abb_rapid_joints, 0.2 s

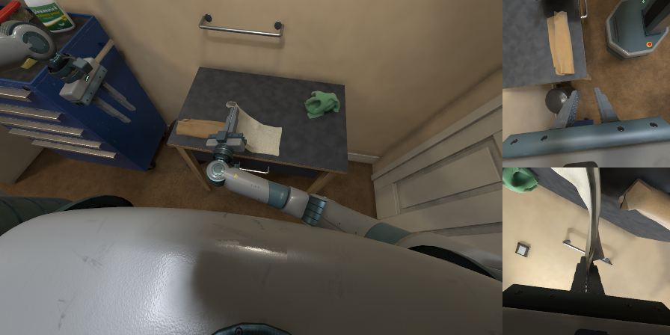R joints 24 -4 -77 92 -66 -82 -117, 578 146 926, 100 -2 0, 2 95 -30, 3. L joints 103 84 -116 107 100 -68 -71, 480 504 962, 8 -25 -97, -100 0 -8, 39. Torso joints 770. Base. Camera 113 13 1472, 41 6 -91, 15 -99 0
T_ROB_R: MoveAbsJ [24.1,-3.5,-77.5,91.7,-65.7,-81.8,-117.1], vmax, fine, tool0;
T_ROB_R: g_MoveTo 2.9;
T_ROB_L: MoveAbsJ [103.4,84.4,-116.0,107.3,99.7,-68.2,-71.3], vmax, fine, tool0;
T_ROB_L: g_MoveTo 38.9;
Set_torso [769.9];
Set_base [0.0,0.0,0.0];

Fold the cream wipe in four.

T_ROB_R: MoveAbsJ [23.3,-5.4,-77.6,86.5,-67.0,-80.0,-108.9], vmax, fine, tool0;
T_ROB_R: g_MoveTo 0.0;
T_ROB_L: g_MoveTo 39.5;
